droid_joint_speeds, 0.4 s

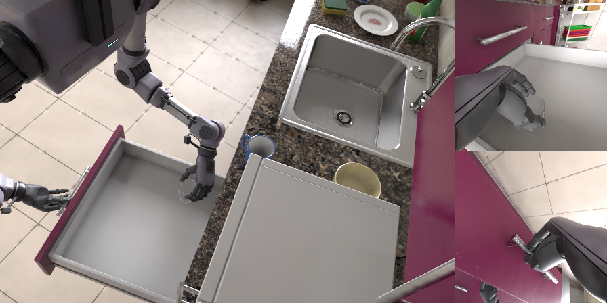R joints -46 13 68 138 -47 24, 33 -179 658, 78 62 11, 9 7 -99, 2, tips 16 37 124, 21 51 125, 5 56 126, -11 55 123, -29 50 110. L joints -10 -5 93 43 -71 -35, 329 79 703, -30 -44 -84, -82 57 0, 53, tips 16 -7 126, 23 -73 125, 5 -78 125, -13 -74 121, -33 -72 109. Torso joints 491. Base. Camera 652 -471 1943, -20 52 -83, 82 55 14

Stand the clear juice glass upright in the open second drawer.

[-0.01, 0.00, 0.01, 0.00, 0.00, 0.00, 1.00, 0.000, 0.000, 0.000, 0.000, 0.000, 0.000, 0.000, 0.000, 0.000, 0.000, 0.000, 0.000, 0.000, 0.000, 0.000, 0.01, 0.00, -0.03, 0.00, 0.02, -0.02, 0.60, -0.005, 0.036, 0.005, 0.001, -0.016, 0.004, 0.000, -0.009, 0.002, 0.000, 0.000, 0.000, 0.000, 0.000, 0.000, -0.001, 0.000, 0.000, 0.000]
